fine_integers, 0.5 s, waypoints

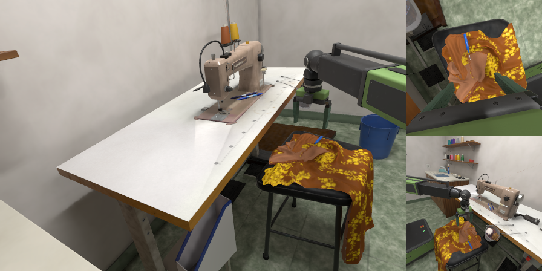R 483 -586 687, 0 0 -100, -98 22 0, 110. Camera 318 400 1175, 52 -71 -47, -84 -53 -14
48346,-58554,68669,19611,-24521,66,11000

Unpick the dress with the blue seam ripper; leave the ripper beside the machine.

48314,-58558,63919,19610,-24520,65,11000
